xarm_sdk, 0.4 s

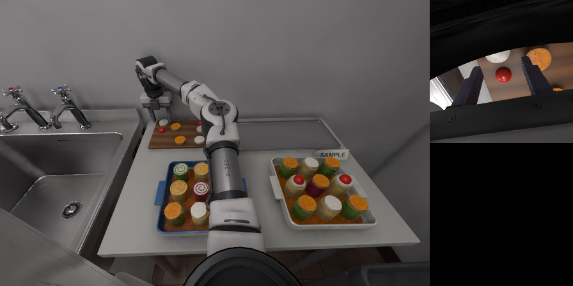R 719 473 53, -1 0 -100, 41 -91 0, 58. Base. Head 22 45. Camera 245 31 509, 66 26 -71, 37 -93 0
arm.set_servo_cartesian([718.6, 473.4, 53.2, 179.9, 0.4, 23.9])
arm.set_gripper_position(448)
base.move(0.0, 0.0, 0.0)
head.move(22.0, 45.0)

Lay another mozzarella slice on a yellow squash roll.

arm.set_servo_cartesian([732.3, 482.4, 35.7, 179.9, 0.4, 23.9])
arm.set_gripper_position(425)
